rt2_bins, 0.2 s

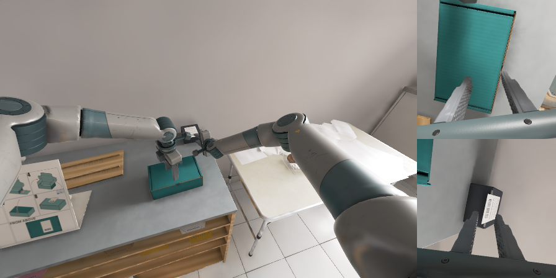R 904 -145 106, 89 19 -40, 40 8 91, 32. L 655 18 132, 12 3 -99, -90 -41 -12, 57. Base. Camera 141 -22 717, 76 -19 -63, -25 -97 0

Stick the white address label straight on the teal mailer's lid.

0 128 128 128 128 128 128 191 136 140 129 126 130 157 141 128 128 128
